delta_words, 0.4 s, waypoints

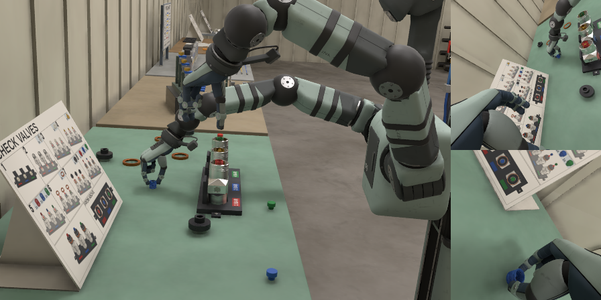R -176 525 1396, 0 100 1, -96 0 -28, 8, tips 13 24 104, 13 53 105, 6 37 56, -8 35 50. L -27 232 955, 1 100 0, 75 -1 -66, 66, tips 13 0 105, 20 -79 106, 5 -78 106, -8 -34 55. Base. Camera 547, 2 29 96, 100 -5 0

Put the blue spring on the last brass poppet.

R right 6 up 27 tipnear 1 close 8t500507498i501493498m500500500r500500500 L right 0 close 1t500500500i500500500m500500500r500500500 B499501500
